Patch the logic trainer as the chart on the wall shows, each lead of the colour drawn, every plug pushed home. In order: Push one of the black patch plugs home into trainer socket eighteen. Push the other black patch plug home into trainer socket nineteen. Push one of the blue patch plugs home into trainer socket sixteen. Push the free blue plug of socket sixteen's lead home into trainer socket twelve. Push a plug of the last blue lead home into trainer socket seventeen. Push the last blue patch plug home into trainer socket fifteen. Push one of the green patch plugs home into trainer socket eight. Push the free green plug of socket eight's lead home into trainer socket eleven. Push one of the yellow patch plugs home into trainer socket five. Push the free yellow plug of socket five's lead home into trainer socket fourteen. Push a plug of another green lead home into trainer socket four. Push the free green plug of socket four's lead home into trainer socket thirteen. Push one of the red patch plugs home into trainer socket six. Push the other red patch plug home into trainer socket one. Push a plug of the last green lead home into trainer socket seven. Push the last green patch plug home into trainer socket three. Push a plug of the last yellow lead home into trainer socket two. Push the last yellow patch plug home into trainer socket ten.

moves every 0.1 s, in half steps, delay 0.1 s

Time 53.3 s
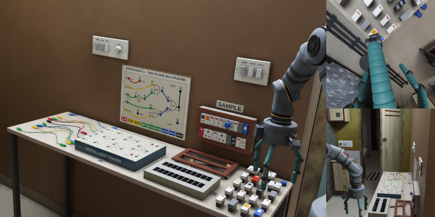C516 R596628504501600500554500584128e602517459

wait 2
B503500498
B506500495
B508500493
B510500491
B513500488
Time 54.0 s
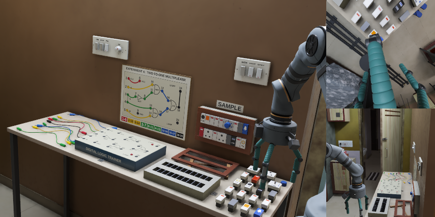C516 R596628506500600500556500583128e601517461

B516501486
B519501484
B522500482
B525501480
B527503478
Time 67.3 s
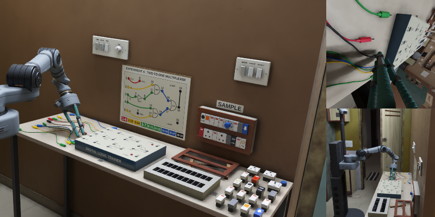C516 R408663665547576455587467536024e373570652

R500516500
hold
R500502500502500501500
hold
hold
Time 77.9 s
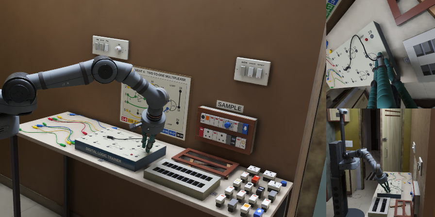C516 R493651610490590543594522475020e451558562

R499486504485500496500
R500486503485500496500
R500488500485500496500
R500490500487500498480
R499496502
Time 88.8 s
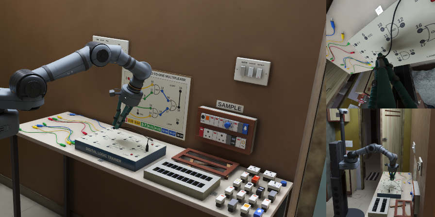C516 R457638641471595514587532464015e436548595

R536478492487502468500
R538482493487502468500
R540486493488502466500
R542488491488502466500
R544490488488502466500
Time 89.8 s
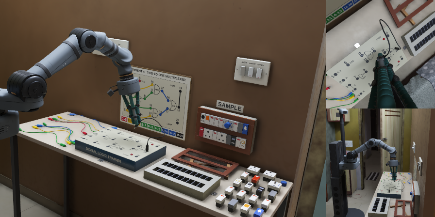C516 R480631636533594492585466460015e423540599

R547494488488502466500
R547494488488502466500
R547494490486502465500
R547494488486502465500
R544502491488502466500
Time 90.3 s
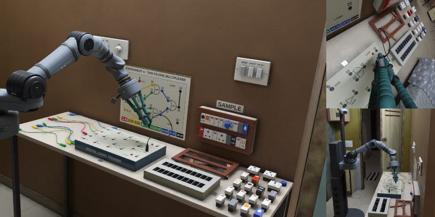C516 R493629633561577481569437465015e421545603

R540512490490502470500
R529534492492502477500
R518552493495502486500
R510560497498500493500
R503560500
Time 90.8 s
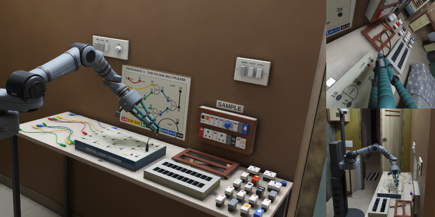C516 R500637632573564476556424468015e421555608

R498546499e503540502
R498528499
R500512497
hold
hold
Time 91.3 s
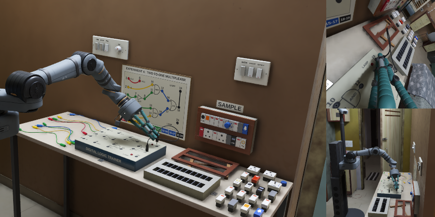C516 R500646632574563476556423468015e422564609

hold
R500506500501500498500
R502512501501502498500
R502514501501502498500
R500514500
R498512499
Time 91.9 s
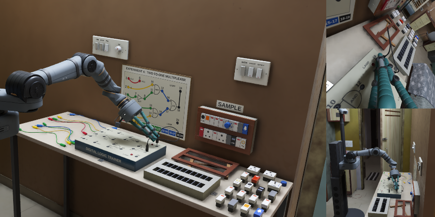C516 R501649632574563476555423467015e423566610

R500508500
R500506500
R500506500
hold
hold
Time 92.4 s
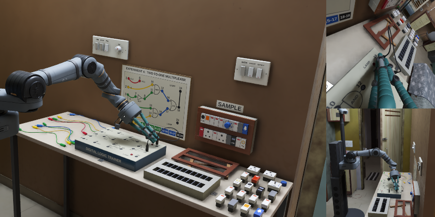C516 R500650632574562476554423467015e423567610

R500506500500500503500
R500508500501500506500
R500510500503500510500
R500514500504500515500
R500516500504500518500
R500516500507500518500
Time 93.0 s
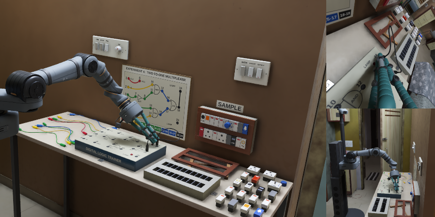C516 R501650632569569477560428465015e425565609

R499516502505498514500
R499516502503498510500
hold
R498518503501500506500
hold
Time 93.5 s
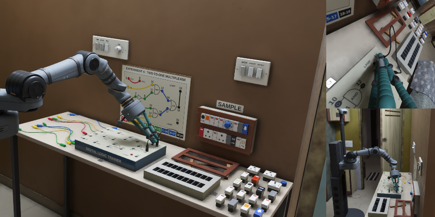C516 R501650631565573479564432464015e426563608

hold
hold
R499508502501498506510
R500502500501498506505
R503500500
R503494500
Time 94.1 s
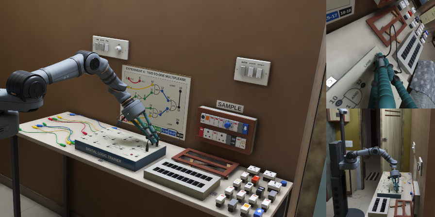C516 R501651632564574479565433464019e426562608

R500494500501498506500
R500496500502496511500
R501496498503496520500
R500492500504494525500
R502490501504492528500
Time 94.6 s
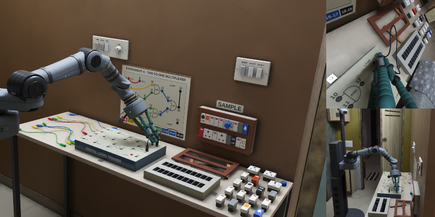C516 R501649631556581482573442465020e430557605

R500490500504490531500
R501490498504490528500
R503490500504492525500
R500494500503492520500
R500496500504494515480
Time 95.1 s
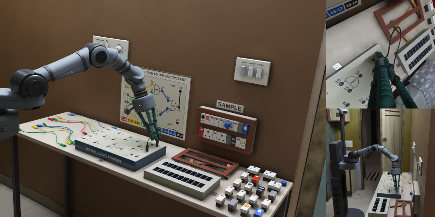C516 R501647631535593489588464469020e437554603

R501498498501498508500
R503500500
hold
hold
hold
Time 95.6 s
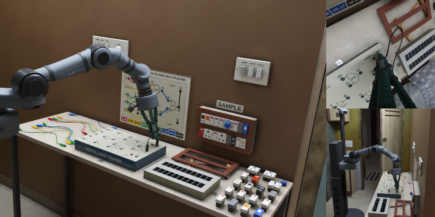C516 R501646631530595490590469471008e438555603

R500502500
R500506500
R500510500
R500516500
R500520500
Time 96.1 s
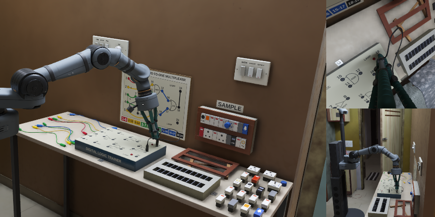C516 R502647631531595490590468471007e438555603

R500526500
R500532497
R500536497
R500542497
R500548497
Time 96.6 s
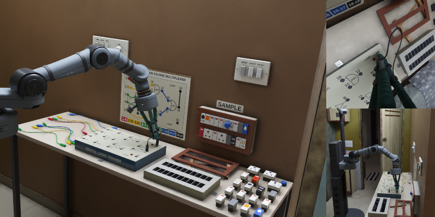C516 R502647631533594491589466471006e438556603

R500552497
R500558497
R500562497
hold
hold
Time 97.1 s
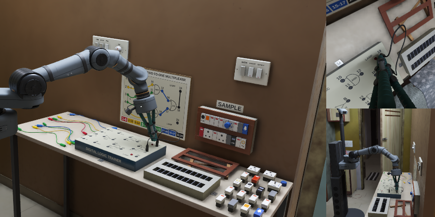C516 R500649632532594490589467470002e438557604

R507524498
R502508501501498506519
R500502500
R500498500
R501496498500500500500
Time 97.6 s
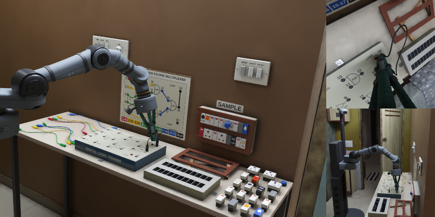C516 R500649632530595490590469471010e437556603

R504496498
R504496498504500505500
R505496496509500512500
R512496494514498518500
R515496494517498520500
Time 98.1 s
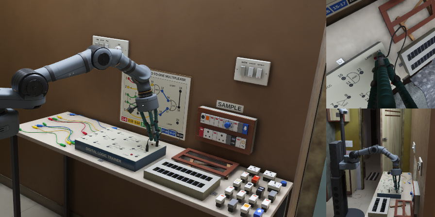C516 R501648631526596493591473470021e439556602

R512496494516498519500
R508496496512498517500
R504498498
hold
hold
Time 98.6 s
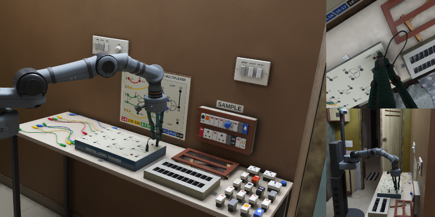C516 R503647630511599505595491469021e446562597

R500500500500500500479
hold
hold
R500502500
hold
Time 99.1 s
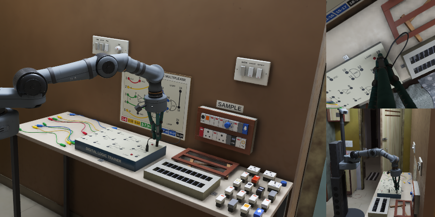C516 R503647630511599505595491469006e446562597

hold
hold
hold
hold
hold
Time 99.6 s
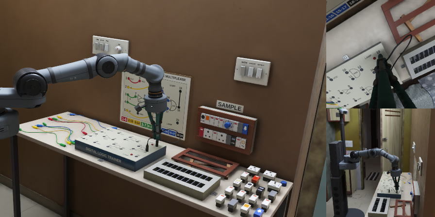C516 R503647630511599505595491469005e446562597

R500502500
R500504500
R500506500
R500510500
R500518500
R500524500
R500530500
R500536500
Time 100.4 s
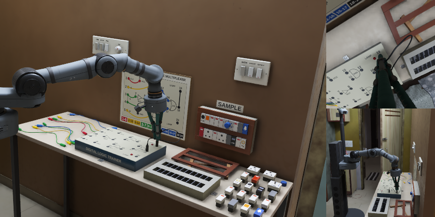C516 R503647630512599505595490469004e446562597

R500542500
R500548500
R500554500
R500558500
R500562500
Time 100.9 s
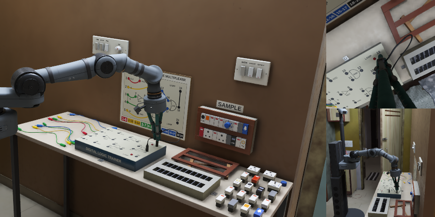C516 R503648630513599506595490469005e446563597

hold
hold
R500556500
hold
hold
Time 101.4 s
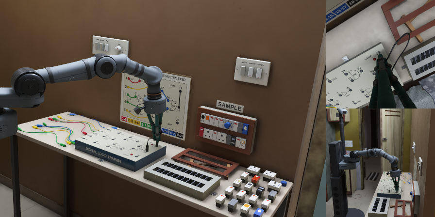C516 R503648630513599506595490469006e446564597

hold
hold
R500532500
R500510500498500503516
R500504500
R500502500
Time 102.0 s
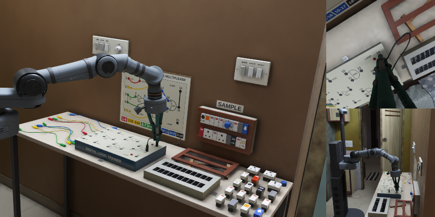C516 R503648630512599505595491469013e446562597

R500500500
hold
hold
hold
R497492500
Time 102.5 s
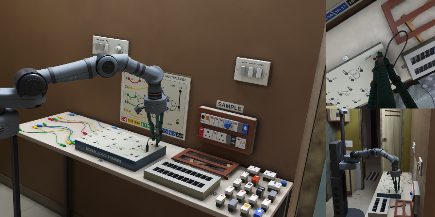C516 R503648630511599505595491469022e446562597

R494482501500500500503
R490470500500500500503
R488460499
R491442498
R492430501499496502500
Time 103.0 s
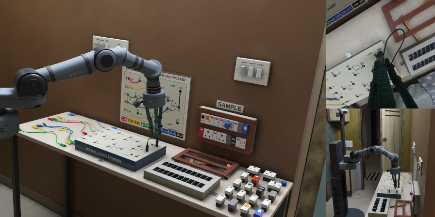C516 R501640630512599505595490469025e444556596

R479426514495488496500
R464434531490480493500
R452460547488474489500e457466528
R449488554487472488500
R451506556487470488500
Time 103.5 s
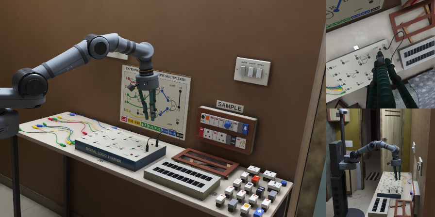C516 R492625639519598500598481489025e434544601

R450508560487470488500
R448510559487470488500
R448510559488468489500
R448514559488468489500
R447516560487470488500
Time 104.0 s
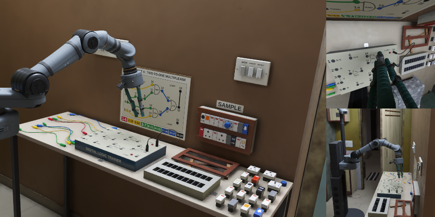C516 R478627655531595496593471520025e422542613

R445518564488470486500
R445520564488470486500
R445522564488470486500
R444524565487470488500
R443528567487468488500
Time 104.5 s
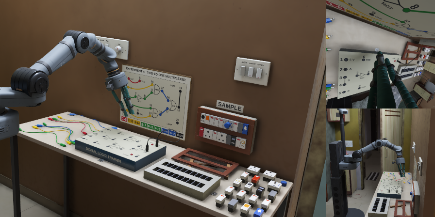C516 R463633673544590495579464550025e409546626

R441528568490468487500e452532547
R440530570490470487500e450538547
R440532570488470486500e446542549
R439536572488468486500
R439538572487468488500
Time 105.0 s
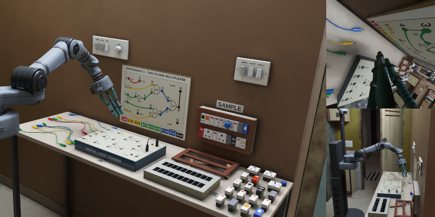C516 R447642692555583500556463574025e395556640

R443542567488470489500
R443546562490472487500
R454546551491474488500
R466542539492478491500
R479530524495486494500
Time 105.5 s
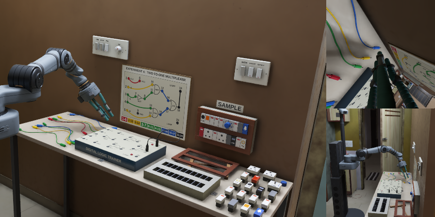C516 R434653708563578506532468589025e382570651

R486518515498490496500
R495508506
hold
hold
R507502500500502500500
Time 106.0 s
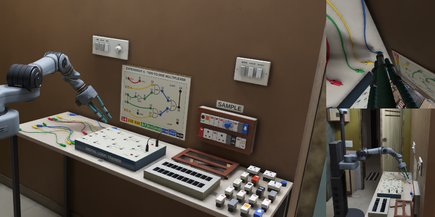C516 R432656710564576508527468591025e380573652

R516508499500504500500
R528514499500506500500
R540518500500508500500
R534520501500508500500
R524522501501506498500
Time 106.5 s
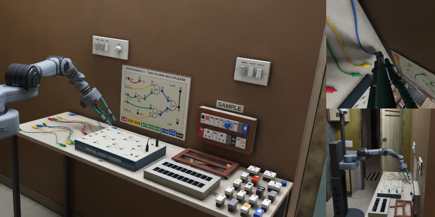C516 R440660709564577503533469589025e383579654

R514520501
R507520500
R502518501
R500516500
R500508503
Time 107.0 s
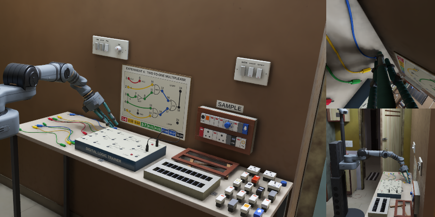C516 R442665710565576503534468589025e383585654

hold
hold
R500502500500500500475
R500504500
hold
hold
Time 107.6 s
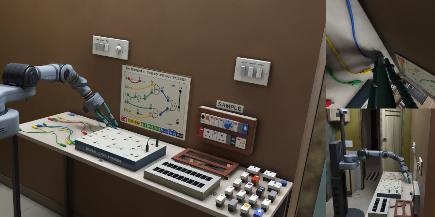C516 R442665710565576503534468589021e382586654

hold
hold
hold
hold
hold
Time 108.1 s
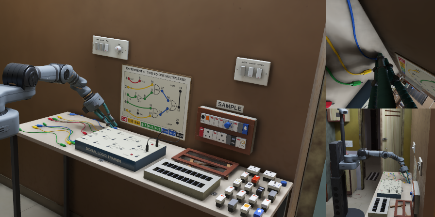C516 R442666710565576503533468589015e382586654

R500490500
R501478498
R501466496504504505500
R504456495508510509500
R508450489512516514500
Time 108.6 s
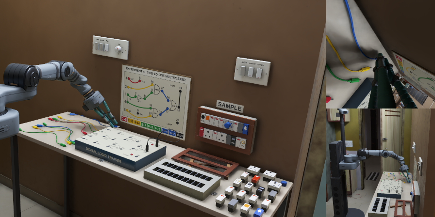C516 R442660709563577504536466587015e385578653

R511448486516518519500e538444476
R511448486519520522500
R512448484522522521500
R508448483522522521500
R506448482520522523500
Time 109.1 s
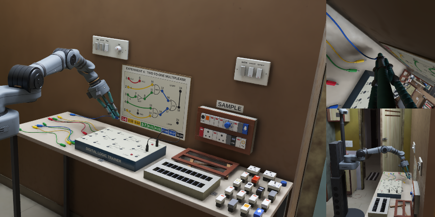C516 R444647706552585507555461574015e392565647

R506448479520522523500
R502450477520522523500
R498452473520522523500
R497452470520522523500
R494454468519522522500
